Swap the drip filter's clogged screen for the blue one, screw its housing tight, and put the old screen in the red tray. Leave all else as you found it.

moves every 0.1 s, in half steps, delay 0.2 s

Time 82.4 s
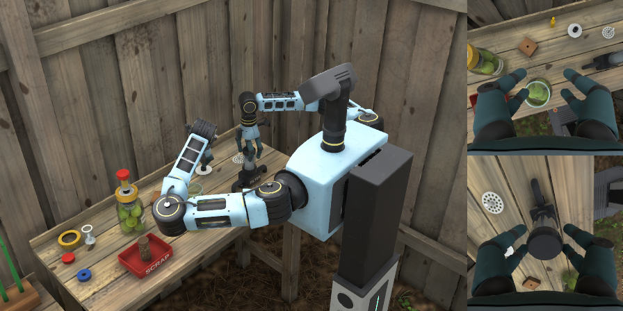C535 R509781657500600500549500413054t518465631i519535631m481535631r481465631e585729660 L459752603476586545588500547054t519535631i519465631m481465631r481535631e453726508

hold
hold
hold
Rt500505500i500495500m500495500r500505500
R501500498502502501500
R501500498502504501500t500505500i500495500m500495500
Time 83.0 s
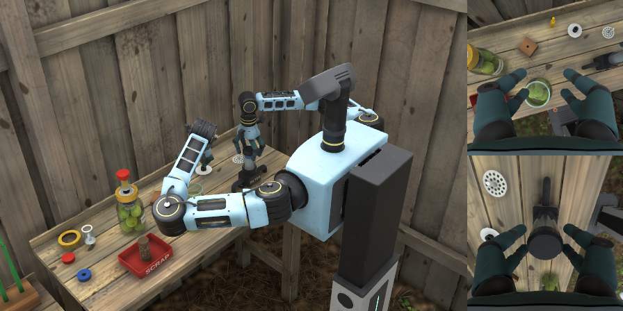C535 R509780657500600500574500433054t518465631i519535631m481535631r481465631e585728660 L459752603476586545588500547054t519535631i519465631m481465631r481535631e453726508

Rt500505500i500495500m500495500r500505500
R504498498500504500500i500495500m500495500r500505500
R503498500500508500500t500504500i500495500m500495500
R501498498500526500500t500504500i500495500m500495500r500504500
R501500498500550500500t500504500i500495500m500495500r500505500
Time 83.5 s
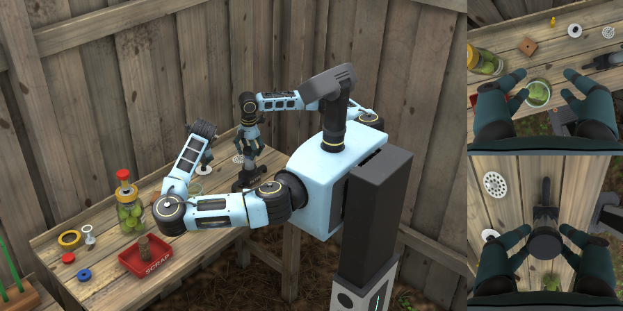C535 R509781657500600500573500431039t518472631i519528631m481528631r481472631e585728660 L459752603476586545588500547054t519535631i519465631m481465631r481535631e453726508

R501500498500584500500t500500501i500499500m500499500r500501500
R501500498500616500500t500509497i500485495m500484495r500515496
R501502498500636500500t500520493i500470488m500470488r500529489
R501502498500644500500t500527488i500462480m500461480r500538481e498502499
R503500500500648500500t500524490i500463481
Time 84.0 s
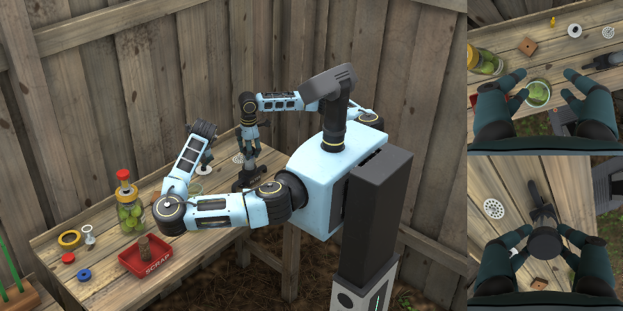C535 R509781657500600500530500404033t519475631i519524631m481525631r481475631e585729660 L459752603476586545588500547054t519535631i519465631m481465631r481535631e453726508

R503500500500648500500m500463481
R503500500500648500500
R503500500500648500500
R503500500500648500500
R503500500500650500500e497506498
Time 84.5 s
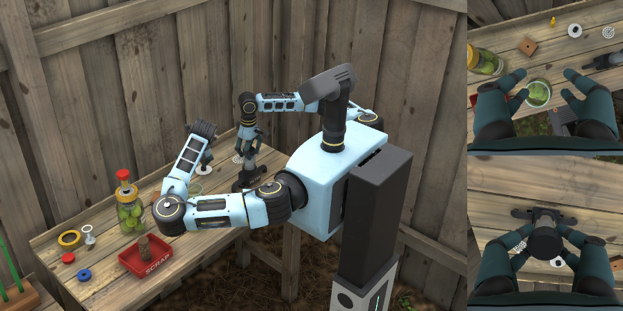C535 R508781657500600500432500427030t520477630i519523630m481523630r481476630e585730659 L459752603476586545588500548054t519535631i519465631m481465631r481535631e453726508

R503500500500650500500
R503500500500648500500
R504500498500648500500
R504500498500648500500
R504500498500648500500e497508498
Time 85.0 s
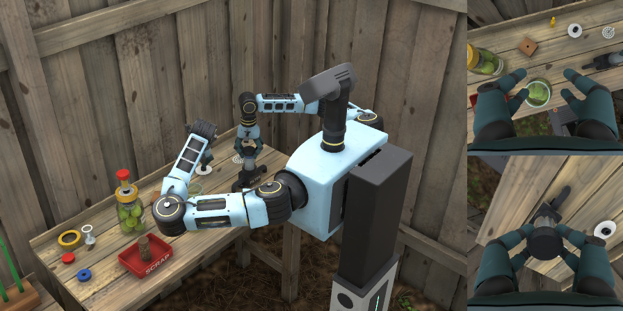C535 R508781657500600500403500524030t520477630i519523630m481523630r481477630e585732659 L459752603476586545588500547054t519535631i519465631m481465631r481535631e453726508

R504500498500648500500
R501500498500648500500
R501500498500646500500
R502500497500630500500
R504500498500610500500e498506499
